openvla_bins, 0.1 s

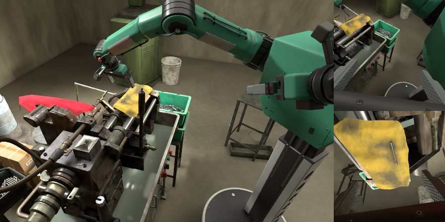R -222 -139 1043, 17 51 84, -92 -24 32, 110. L 255 -53 500, -20 -5 98, 98 -7 19, 110. Camera 1695, 4 -79 -61

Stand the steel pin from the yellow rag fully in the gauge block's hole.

124 133 125 128 124 127 255 128 128 128 128 128 128 255
